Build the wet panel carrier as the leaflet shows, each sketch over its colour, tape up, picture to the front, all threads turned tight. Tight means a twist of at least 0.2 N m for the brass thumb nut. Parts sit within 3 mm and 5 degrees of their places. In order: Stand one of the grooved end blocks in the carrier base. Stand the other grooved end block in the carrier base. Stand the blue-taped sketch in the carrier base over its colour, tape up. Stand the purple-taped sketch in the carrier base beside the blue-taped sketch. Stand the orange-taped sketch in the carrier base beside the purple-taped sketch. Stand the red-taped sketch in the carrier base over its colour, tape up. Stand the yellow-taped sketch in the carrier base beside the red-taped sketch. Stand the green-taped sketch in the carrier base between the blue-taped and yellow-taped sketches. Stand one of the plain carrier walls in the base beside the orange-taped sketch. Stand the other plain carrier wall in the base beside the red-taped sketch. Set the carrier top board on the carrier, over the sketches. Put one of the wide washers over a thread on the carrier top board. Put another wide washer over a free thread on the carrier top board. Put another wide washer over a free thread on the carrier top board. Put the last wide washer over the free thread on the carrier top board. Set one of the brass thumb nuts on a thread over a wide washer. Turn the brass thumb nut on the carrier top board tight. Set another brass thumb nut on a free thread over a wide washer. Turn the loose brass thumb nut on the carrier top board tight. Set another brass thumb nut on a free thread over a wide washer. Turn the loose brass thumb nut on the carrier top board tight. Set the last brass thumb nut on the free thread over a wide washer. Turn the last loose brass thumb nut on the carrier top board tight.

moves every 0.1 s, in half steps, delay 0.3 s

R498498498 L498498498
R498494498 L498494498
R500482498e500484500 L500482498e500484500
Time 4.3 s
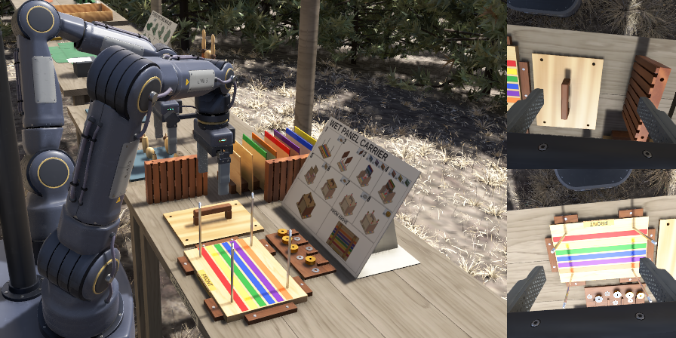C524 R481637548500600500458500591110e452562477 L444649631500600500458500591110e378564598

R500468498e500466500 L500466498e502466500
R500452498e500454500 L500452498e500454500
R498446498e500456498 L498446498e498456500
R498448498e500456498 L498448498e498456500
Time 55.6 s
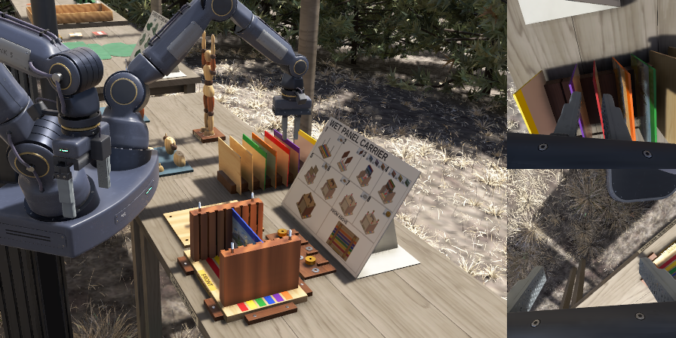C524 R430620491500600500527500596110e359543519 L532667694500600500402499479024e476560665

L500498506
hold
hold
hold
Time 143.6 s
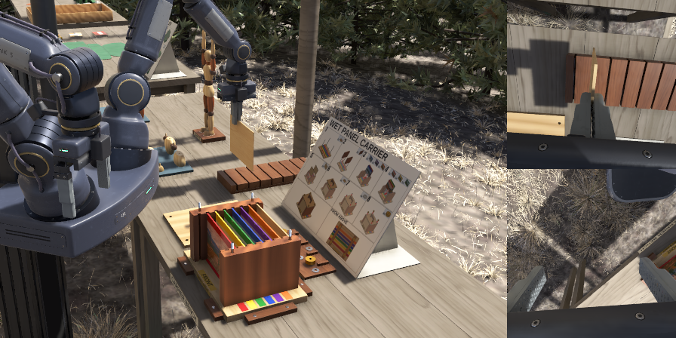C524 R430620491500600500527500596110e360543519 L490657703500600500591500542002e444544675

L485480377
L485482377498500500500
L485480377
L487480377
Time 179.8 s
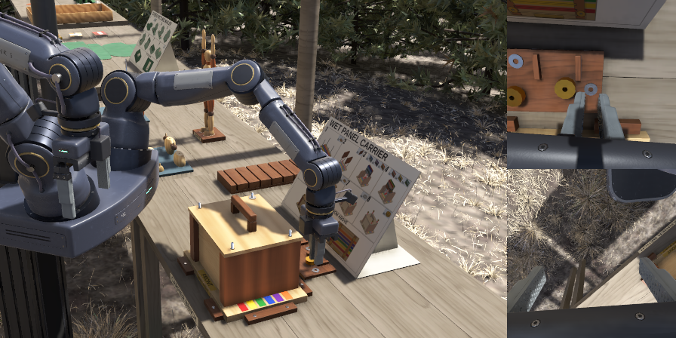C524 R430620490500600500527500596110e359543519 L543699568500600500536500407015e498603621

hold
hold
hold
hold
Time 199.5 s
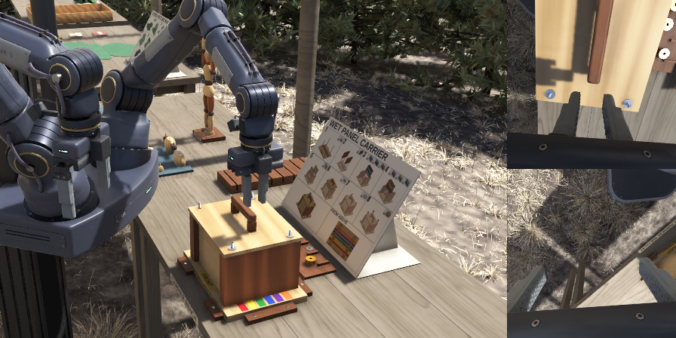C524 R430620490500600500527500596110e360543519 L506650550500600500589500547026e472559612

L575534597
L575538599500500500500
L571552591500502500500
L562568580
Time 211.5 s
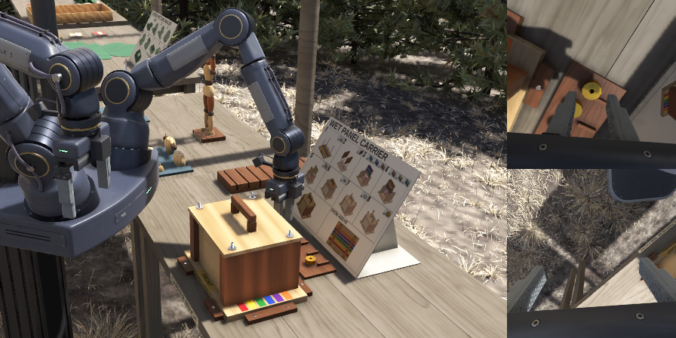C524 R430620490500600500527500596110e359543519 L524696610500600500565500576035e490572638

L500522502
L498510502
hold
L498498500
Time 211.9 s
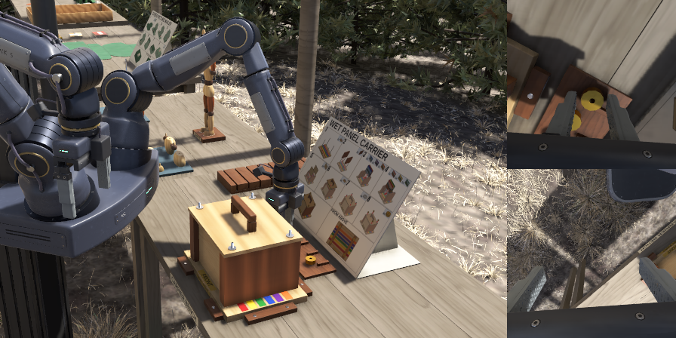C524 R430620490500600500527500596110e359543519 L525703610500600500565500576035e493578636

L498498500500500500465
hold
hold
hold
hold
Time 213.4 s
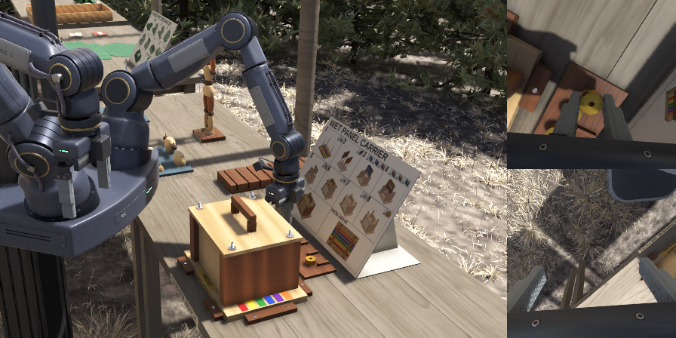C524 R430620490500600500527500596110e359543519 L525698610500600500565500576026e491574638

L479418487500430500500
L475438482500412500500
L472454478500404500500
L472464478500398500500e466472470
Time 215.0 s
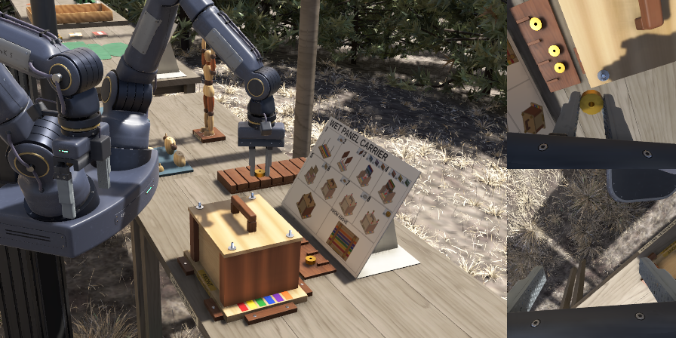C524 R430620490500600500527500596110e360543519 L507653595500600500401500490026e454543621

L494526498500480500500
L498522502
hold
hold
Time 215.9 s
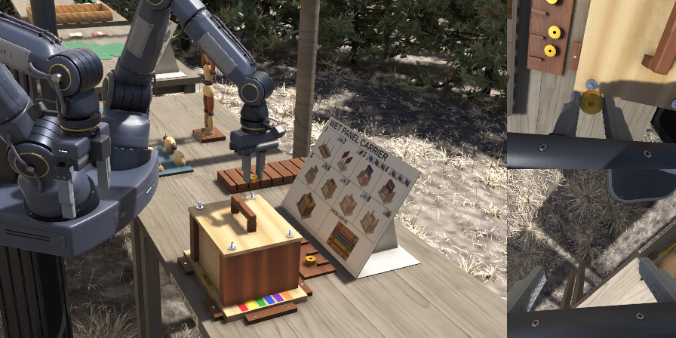C524 R430620490500600500527500596110e359543519 L503656592499600500416500446026e450544613

L496510504
L496510504
L498510502
L498510502
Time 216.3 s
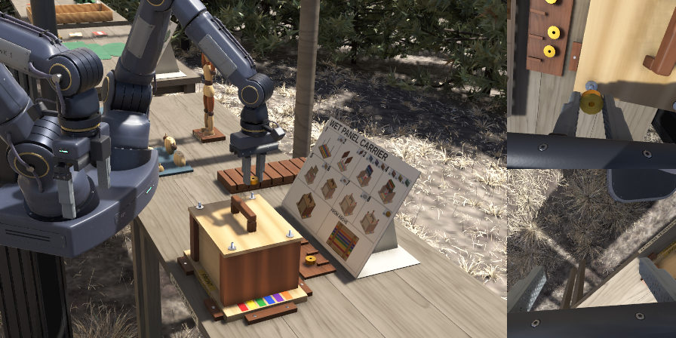C524 R430620490500600500527500596110e360543519 L503657592499600500416500446026e451545613

L498510502
L498510502
L498510502
L498510502
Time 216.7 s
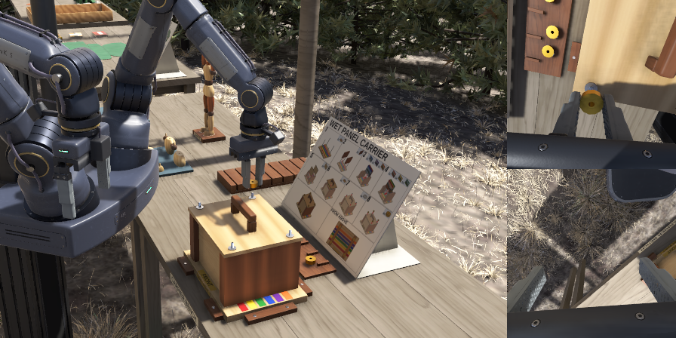C524 R430620490500600500527500596110e360543519 L503660592499600500416500446026e452545612

L498510502
L498508502
L498506502
L498504502
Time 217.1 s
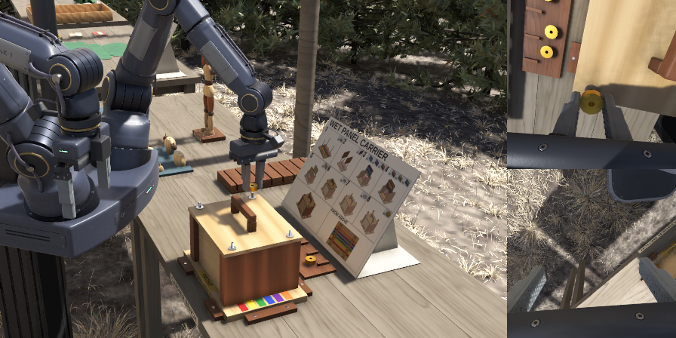C524 R430620490500600500527500596110e360543519 L503662592499600500416500446026e453546611

L498506502
L498508502
L498508502
L498508502
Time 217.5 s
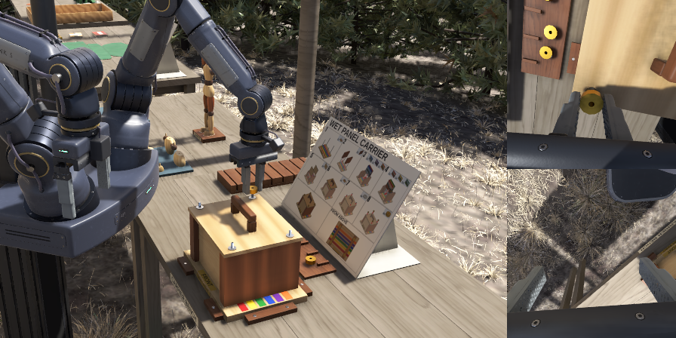C524 R430620490500600500527500596110e360543519 L503664592500600500416500446026e454547610

L498506502
L498498502
hold
hold
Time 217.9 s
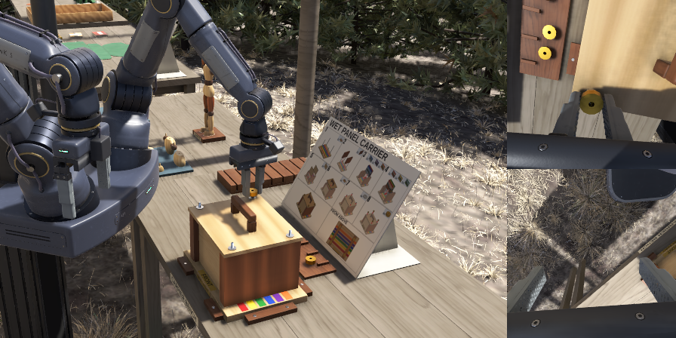C524 R430620490500600500527500596110e360543519 L503666592499600500416500446026e455548610

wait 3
L498498502500508500500
L498498502500546500500
L498498502500590500500
L498498502500612500500
L498500502500616500500
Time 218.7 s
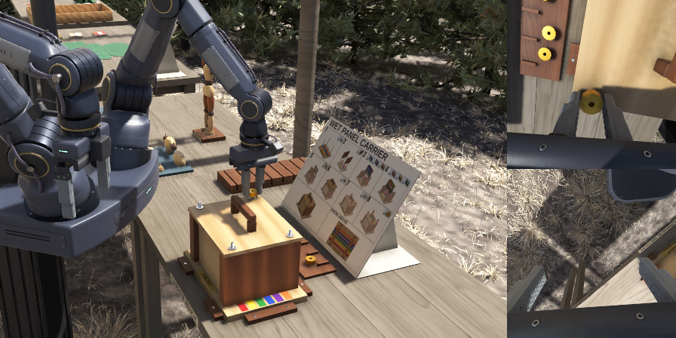C524 R430620490500600500527500596110e359543519 L503666592500600500413500451025e455548610

L498500502498616500500
L498500502498616500500
L498500502500614500500
L498500502500614500500
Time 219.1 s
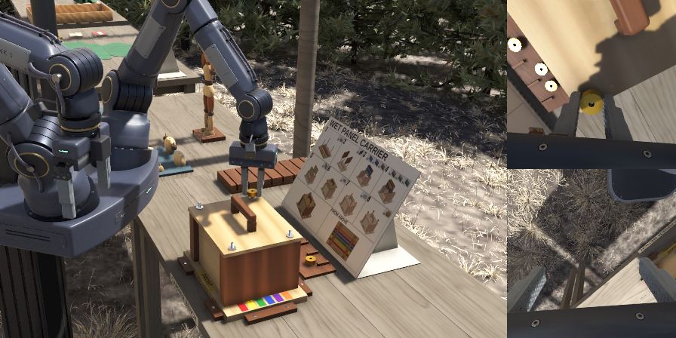C524 R430620490500600500527500596110e359543519 L503666592500600501404500529025e459547617

L498500502500618500500
L498500502500618500500
L496500502500616502500
L496500502500618502500
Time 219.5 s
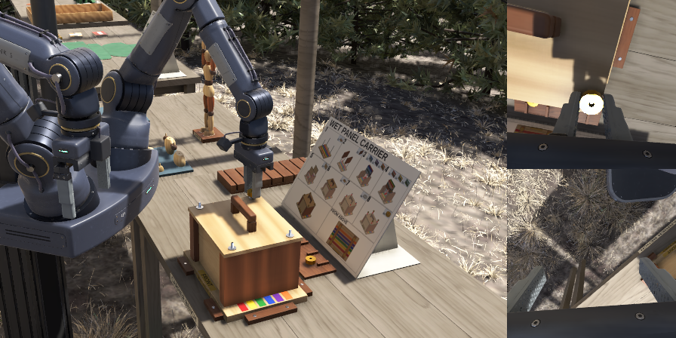C524 R430620490500600500527500596110e359543519 L503666592500600500457500590025e464548625

L496500502500616500500
L496500502500618500500
L496500502500616502500
L496500502500616502500
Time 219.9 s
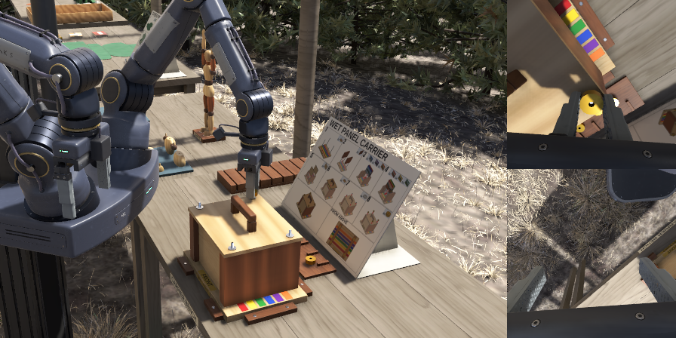C524 R430620490500600500527500596110e359543519 L503666592500600500539500592025e468549633

L498500502500618500500
L498500502500616500500
L498500502500616502500
L498500502500616500500
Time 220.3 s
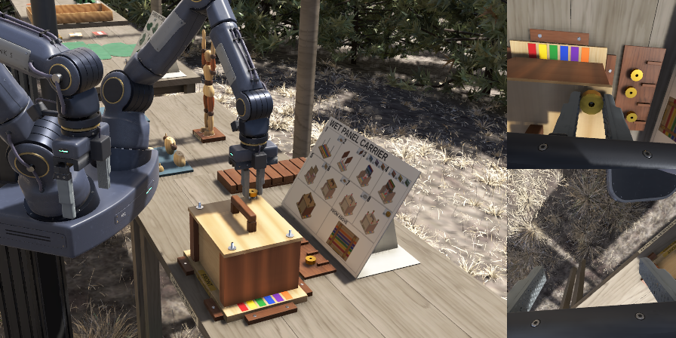C524 R430620490500600500527500596110e359543519 L503666592500600500595500531025e473552639

L498500502500616500500e522524530
L498500502500616500500
L498500502500616500500
L498500502500616500500
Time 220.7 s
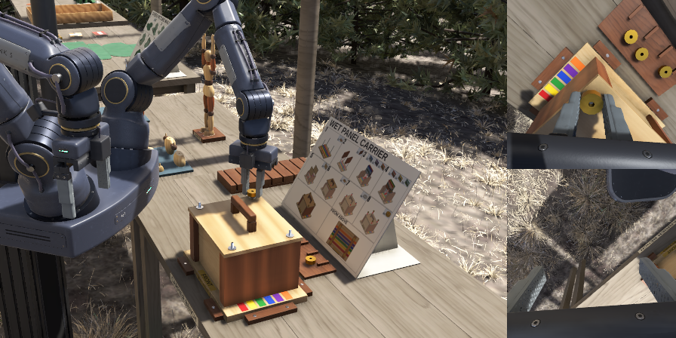C524 R430620490500600500527500596110e359543519 L503666592500600500591500459025e477556645

L498500502500618500500
L498500502500612500500
L498500502500570500500
L498500502500528500500
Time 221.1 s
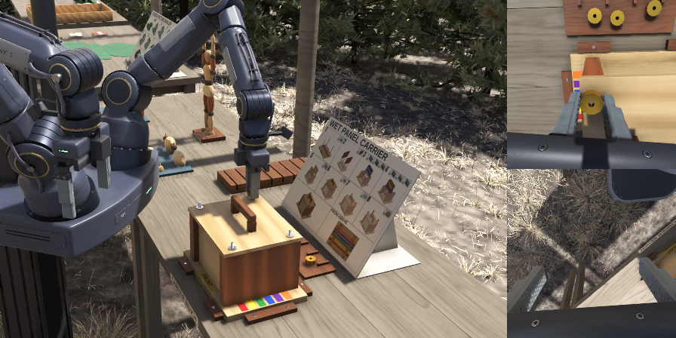C524 R430620490500600500527500596110e359543519 L503666592500600500521500402025e481561651

hold
hold
L498500502500490500510
L498500502500474500509
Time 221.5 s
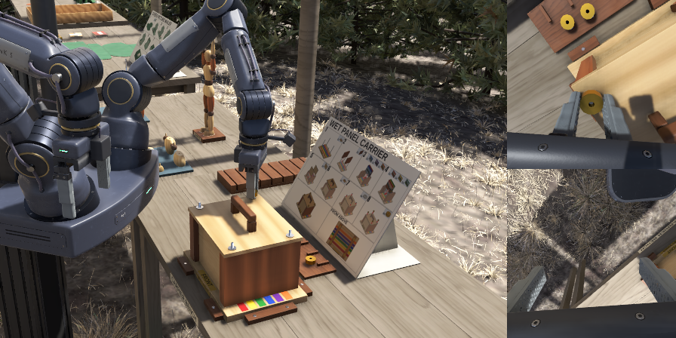C524 R430620490500600500527500596110e359543519 L503666592500600500478500402025e483564654

L498500502500436500500
L498500502500400500500
L498498500500380500500
L498498500500376500500
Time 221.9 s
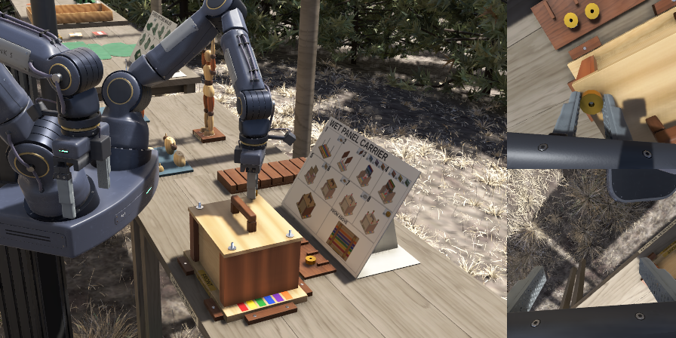C524 R430620490500600500527500596110e359543519 L503666592500600500491500400031e482563654

L500498500500378500500
L498498500500376500500
L498498502500376500500e484484477
L498498502500378500500
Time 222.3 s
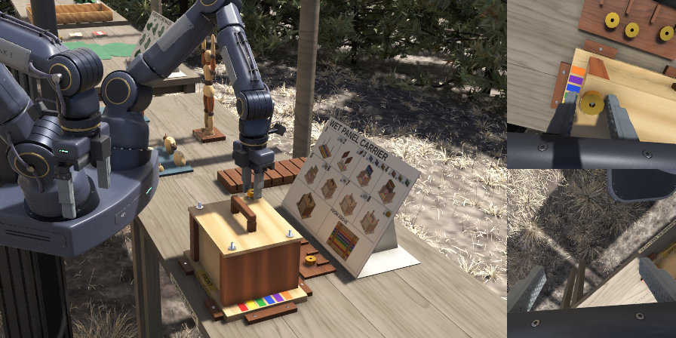C524 R430620490500600500527500596110e359543519 L503666592500600500569500428034e479559649

L498500502500378500500
L498498500500376500500
L498498502500374500500
L500498502500376500500
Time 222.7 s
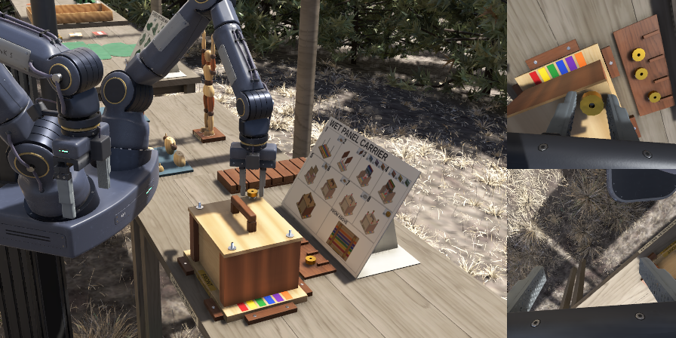C524 R430620490500600500527500596110e359543519 L503666592500600500600500507034e475555644

L498500502500376500500
L500500500500376500500
L498498500500378500500
L498498500500378500500
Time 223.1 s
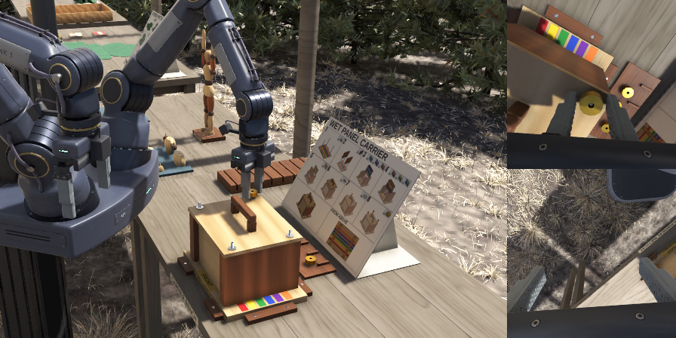C524 R430620490500600500527500596110e359543519 L503666592500600500557500582034e471551637

L498498502500376500500
L498500504500376500500
L498500502500378500500
L498500502500376500500
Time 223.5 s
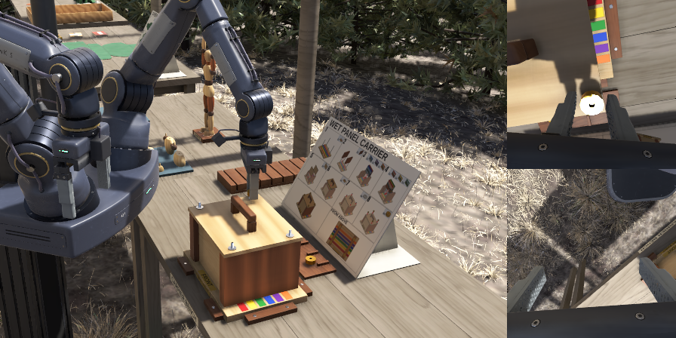C524 R430620490500600500527500596110e359543519 L503666592500600500472500596034e466549629

L498498502500376500500
L498498502500378500500
L498498502500378500500e477502460
L498500502500386500466
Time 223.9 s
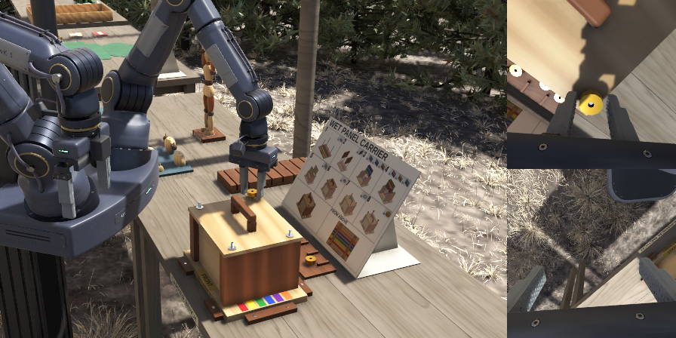C524 R430620490500600500527500596110e359543519 L503666592500600500408500538034e461547620

L500500502500420500500
L498500502500454500500
L498498502500482500500
hold
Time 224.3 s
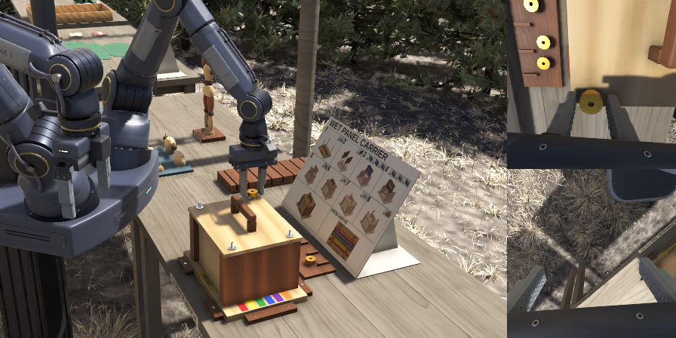C524 R430620490500600500527500596110e360543519 L503666592500600500406500465034e456548612

hold
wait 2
L498498502500548500500
L498498502500594500500
L498498502500616500500
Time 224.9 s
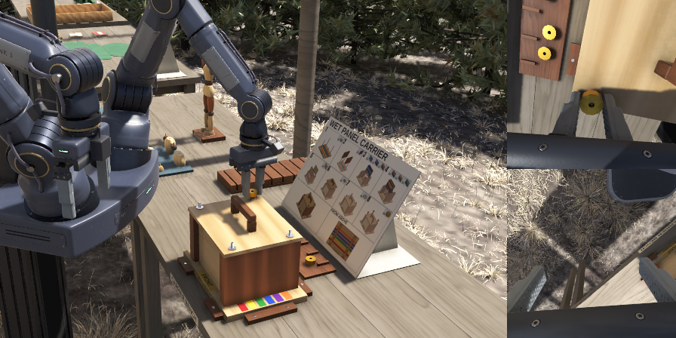C524 R430620490500600500527500596110e359543519 L503666592500600500416500446026e455548609

L498498502500618500500
L498498502500616500500
L498498502500616500500
L498498502500616500500
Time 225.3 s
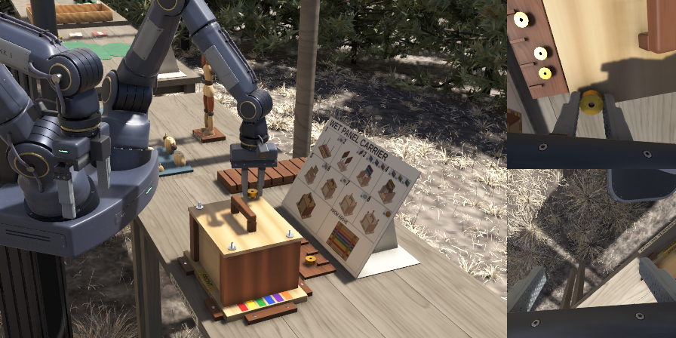C524 R430620490500600500527500596110e359543519 L503666592500600500400500497026e458548615

L498498502500616500500e527506546
L498498502498618500500
L498498502498616500500
L498498502500616500500
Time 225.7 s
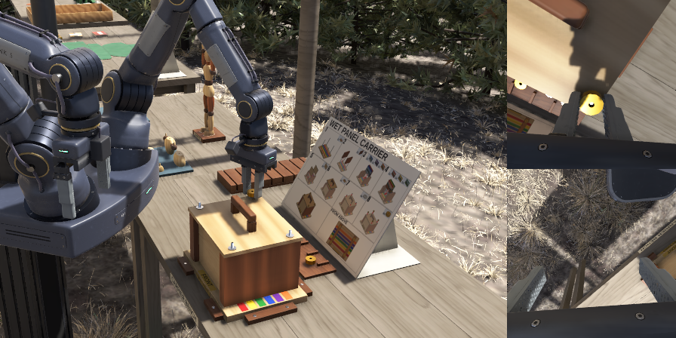C524 R430620490500600500527500596110e359543519 L503666592500600501431500572026e463548623

L498498502500618500500
L498498502500616500500
L498498502500616500500
L498498502500618500500
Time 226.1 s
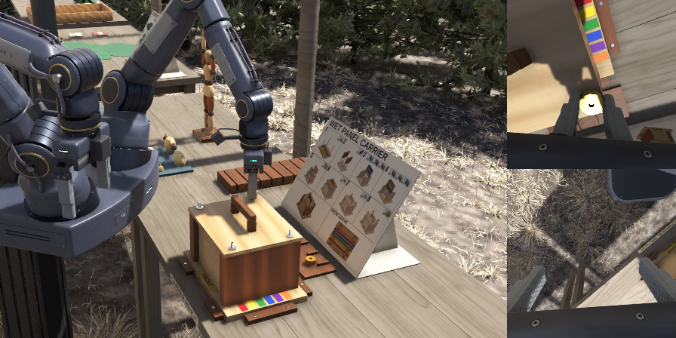C524 R430620490500600500527500596110e359543519 L503666592500600500498500600026e468549632

L498498502500618500500
L498500502500618500500
L498500502500618500500
L498500502500616500500
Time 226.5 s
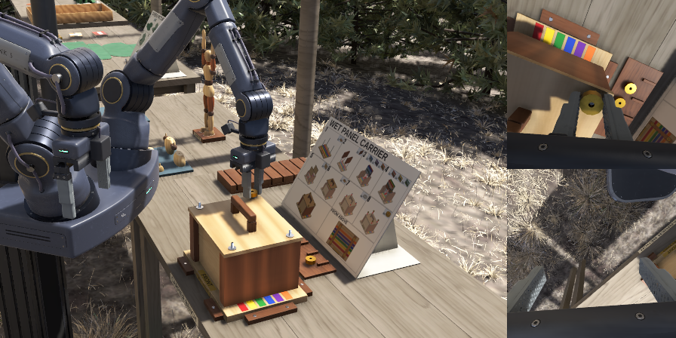C524 R430620490500600500527500596110e359543519 L503666592500600500580500560026e472552639

L498500502500614500500
L498500502500616500500
L498500502500618500500
L498500502500618500500
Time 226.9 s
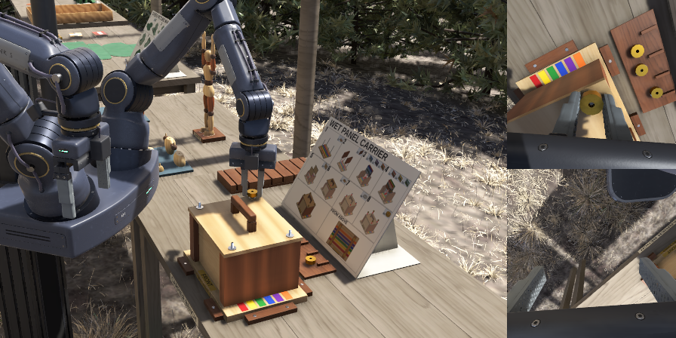C524 R430620490500600500527500596110e359543519 L503666592500600500598500479026e476556645

L498500502500616500500
L498500502500616500500
L498500502500608500500
L498500502500568500500
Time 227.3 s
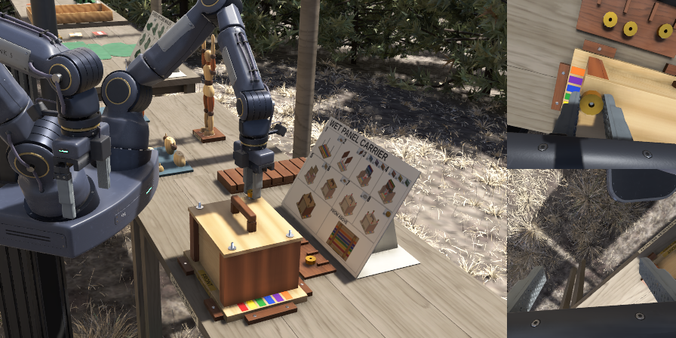C524 R430620490500600500527500596110e359543519 L503666592500600500549500413026e480560650

L498500502500528500500
hold
hold
L498500502500488500510
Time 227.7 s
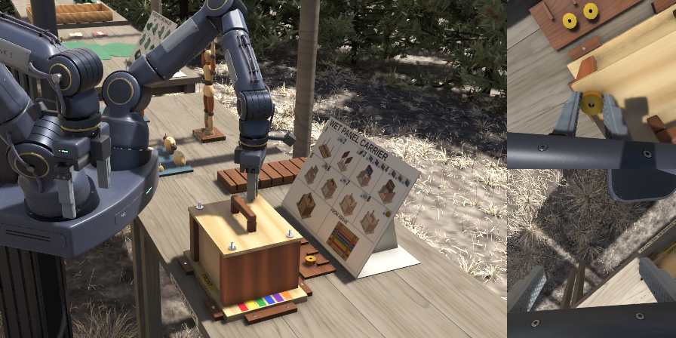C524 R430620490500600500527500596110e359543519 L503666592500600500481500402026e483564654

L498500502500472500508
L498500502500436500500
L498500502500400500500e491484483
L498498502500382500500
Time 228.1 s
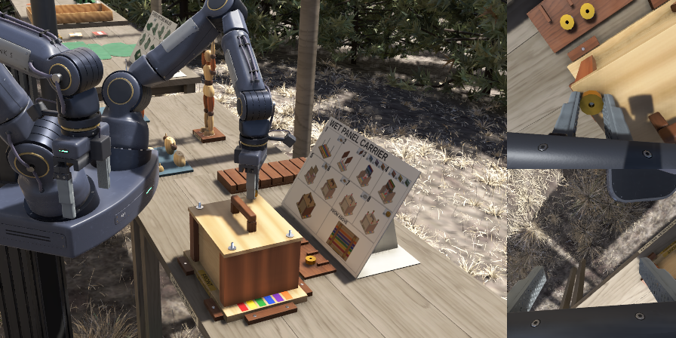C524 R430620490500600500527500596110e359543519 L503666592500600500481500402026e483564654

L498498500500380500500
L498498500500376500500
L498498500500378500500
L498498502500378500500
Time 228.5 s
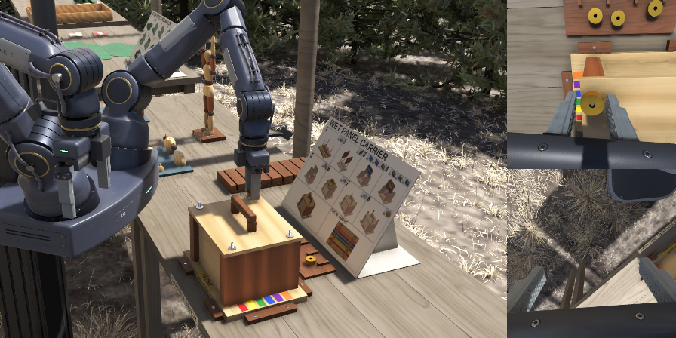C524 R430620490500600500527500596110e360542519 L503666592500600500542500409034e481560651

L498498500500378500500
L498498502500376500500
L500498500500376500500
L500500502500378500500
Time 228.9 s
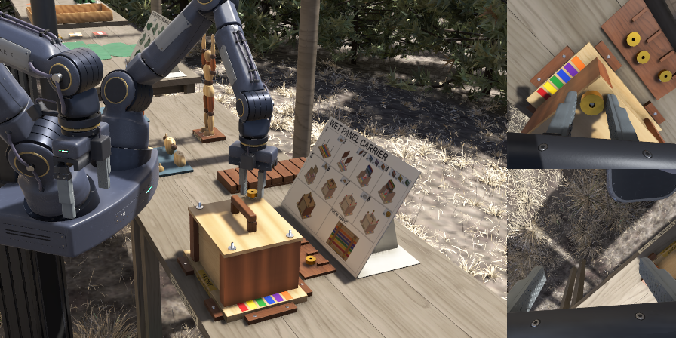C524 R430620490500600500527500596110e360542519 L503666592500600500597500475034e477556645

L498498502500378500500
L498498502500378500500
L498498500500380500500
L498500500500376500500
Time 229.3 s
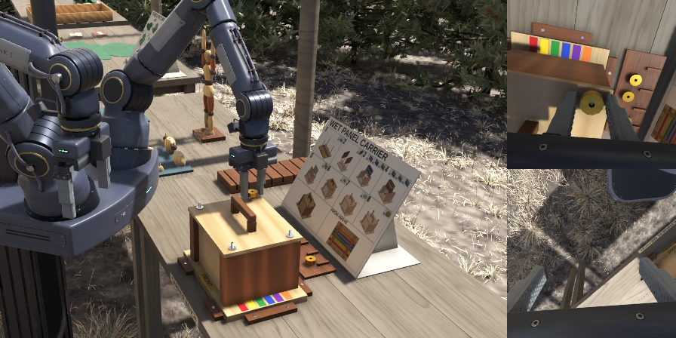C524 R430620490500600500527500596110e360542519 L503666592500600500580500560034e472552638

L498500502500378500500e482494469
L498500502500376500500
L498498502500376500500
L498498502500378500500
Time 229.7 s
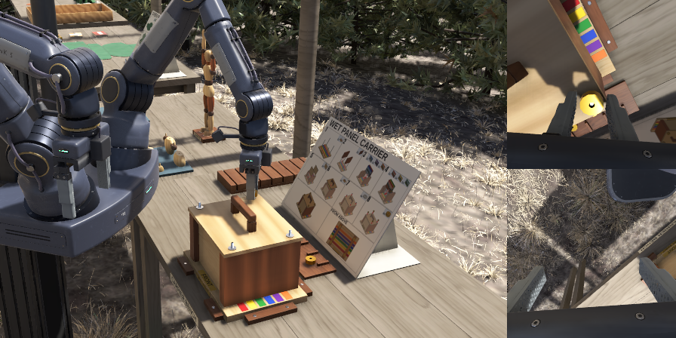C524 R430620490500600500527500596110e360542519 L503666592500600500505500600034e468549631

L500498502500376500500
L500500502500376500500
L498500502500380500500
L498498502500378500500
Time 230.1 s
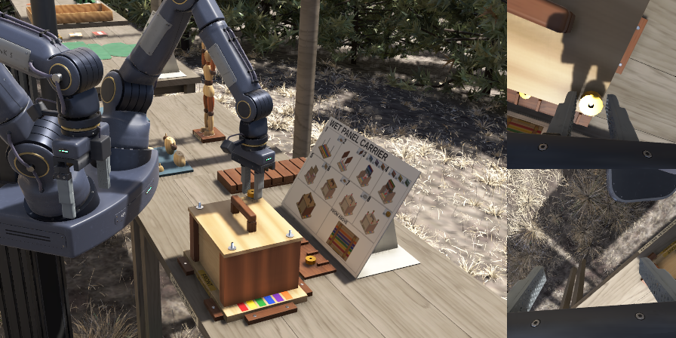C524 R430620490500600500527500596110e359543519 L503666592500600500426500567034e463548623

L498498502500382500466
L498498502500416498500
L498500502500454500500
L498500502500482500500
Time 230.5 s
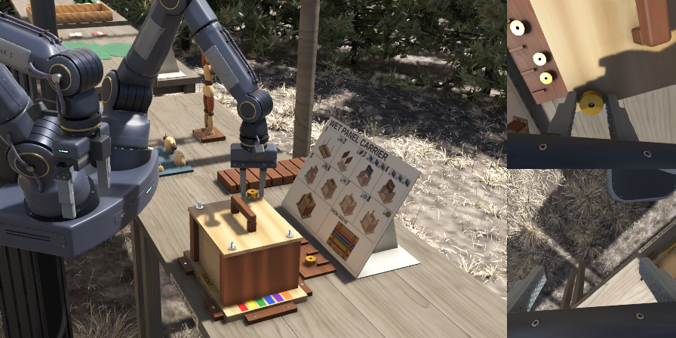C524 R430620490500600500527500596110e360543519 L503666592499600500401499485034e458548614

hold
hold
hold
hold
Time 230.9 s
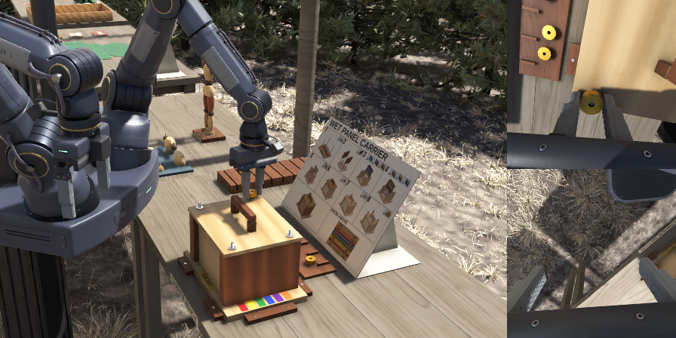C524 R430620490500600500527500596110e360543519 L503666592500600500416500446025e455548609

L498500502500548500500
L498500502500594500500
L498500502500616500500
L498500502500616500500e527498548
L498500502500618500500
